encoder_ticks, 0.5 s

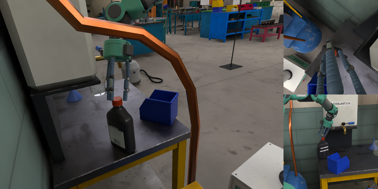R joints -57 35 49 31 30 63 -121, 440 863 993, -32 33 -89, 31 92 23, 58. Torso joints 164. Camera -114 1099 1277, 76 -48 -43, -56 -83 -6
1404,2441,2602,2404,2390,2762,674,58,164

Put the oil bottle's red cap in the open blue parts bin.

1402,2451,2604,2403,2393,2751,669,58,164
